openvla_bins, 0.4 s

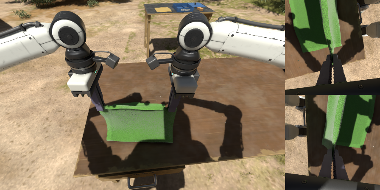R 107 45 441, 0 68 73, 1 -73 68, 6. L -154 40 444, 0 69 73, -2 73 -69, 6. Base. Head 0 49. Camera 1366, 0 -66 -75

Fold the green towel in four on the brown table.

128 114 164 122 128 128 7 129 114 165 122 128 128 15 128 128 128 128 128
